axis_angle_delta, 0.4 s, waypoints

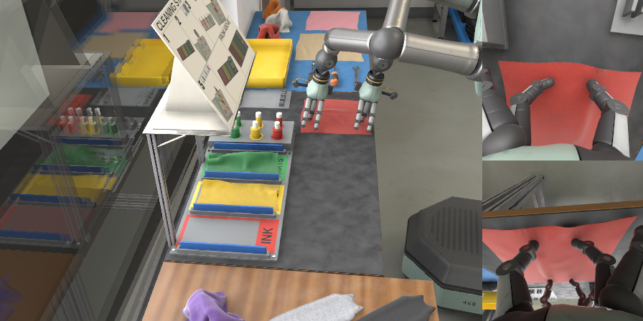R 490 105 18, 24 2 -97, -16 99 -2, 53, tips 0 -49 147, 23 103 128, 0 22 146, -23 103 128. L 675 129 19, 24 3 -97, 17 -98 1, 53, tips 0 50 147, 23 -103 128, 0 -21 147, -23 -103 128. Base. Camera 302 1888 1097, 29 -76 -58, -95 -31 -7

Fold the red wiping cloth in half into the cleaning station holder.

right position: 0.0 0.0 -0.1; rotation: -0.47 0.88 0.02 0.1; gripper: 4.6; thumb: 0.0 0.7 0.0; index: 0.0 0.0 0.0; middle: 0.0 -0.1 0.0; ring: 0.0 0.0 0.0
left position: 0.1 0.1 -0.1; rotation: -0.45 0.89 -0.03 0.1; gripper: 4.8; thumb: 0.0 -0.6 0.0; index: 0.0 0.0 0.0; middle: 0.0 0.0 0.1; ring: 0.0 0.0 0.0
base: 0.0 0.0 0.0
